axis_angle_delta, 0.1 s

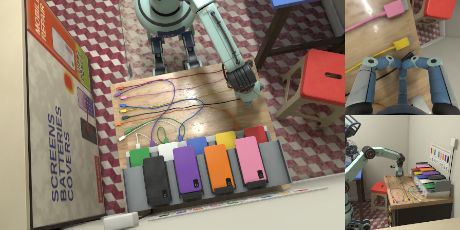R 532 250 1, -5 32 -95, 77 62 17, 1, tips 0 -9 131, 7 4 128, -7 5 131. Base. Camera 867 -41 1054, -28 -2 -96, 17 98 -7

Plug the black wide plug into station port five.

position: 0.0 0.0 1.3; rotation: 0.35 -0.88 0.31 0.1; gripper: 0.0; thumb: 0.0 0.4 -0.3; index: -0.3 -0.2 -0.1; middle: 0.6 -0.5 -0.4
base: 0.0 0.0 0.0
